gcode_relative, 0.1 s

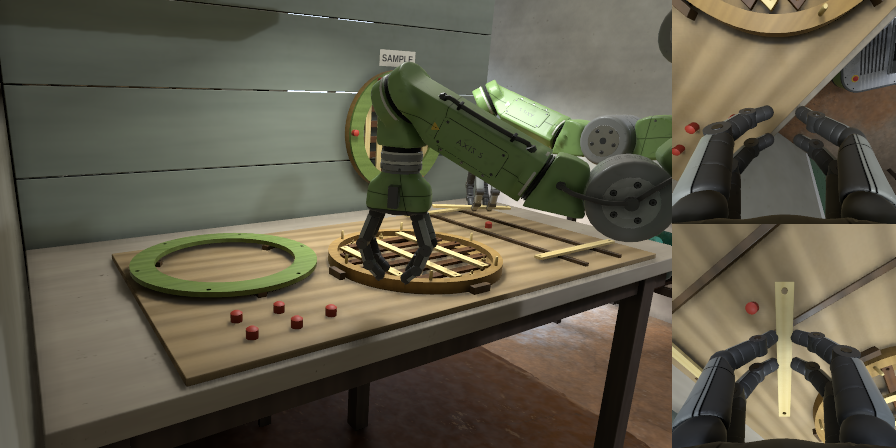R 352 -525 84, 0 -1 -100, -8 100 -1, 12, tips 18 -13 146, 18 15 146, -18 14 146, -18 -14 146. L 587 4 91, 0 0 -100, -97 25 0, 24, tips 18 20 147, 18 -20 146, -18 -19 146, -18 20 146. Base. Camera 636 739 350, 6 -97 -25, -100 -7 3

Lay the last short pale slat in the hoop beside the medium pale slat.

T1 G91 G1 X6.4 Y15.8 Z-0.1 A0.1 B0.0 C-4.0 S0.0
